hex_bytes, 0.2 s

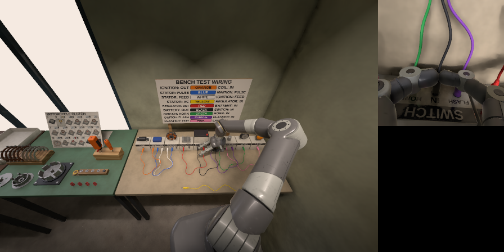R 207 867 645, -3 100 3, -100 -2 -9, 0, tips 0 -15 159, 30 126 155, 0 7 160, -30 126 155. Base. Camera 906, 0 68 73, 100 0 0

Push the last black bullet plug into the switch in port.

7C47FC7FF800800800FFF800800800800800800800800800800800800800800800
